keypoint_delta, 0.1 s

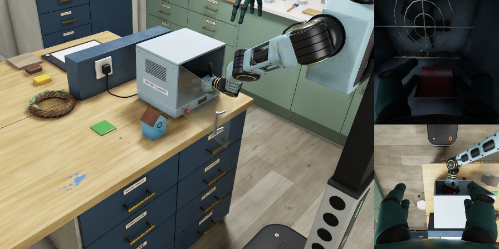R 258 480 1440, 2 100 -2, -67 0 -74, 112, tips 19 -66 131, 19 66 131, -19 66 131, -19 -66 131. L 67 795 1480, -72 24 65, 67 0 74, 68, tips 19 42 131, 19 -42 131, -19 -43 131, -19 43 131. Camera 889, 3 57 82, 100 -5 0

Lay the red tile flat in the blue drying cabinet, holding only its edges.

R500500500500500500500500500i500500500 L499500499504501503497501497t500500500i500499500m500516498r500483498
